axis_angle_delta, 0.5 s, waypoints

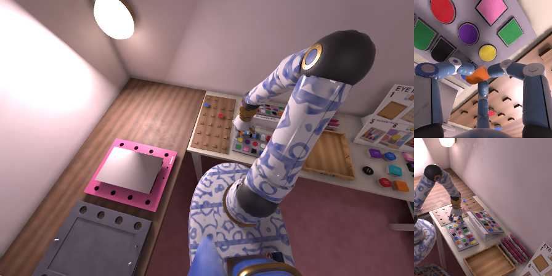R 399 -62 30, 0 0 -100, 13 99 0, 24, tips 0 -24 132, 15 8 131, -17 10 132. Base. Camera 5 145 720, 49 -4 -87, -9 -100 0

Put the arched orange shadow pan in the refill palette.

position: 0.4 -4.1 -0.8; rotation: -0.02 0.01 1.00 10.3; gripper: 1.0; thumb: 0.0 0.5 -0.3; index: 0.1 -0.1 0.1; middle: 0.3 -0.6 -0.3
base: 0.0 0.0 0.1
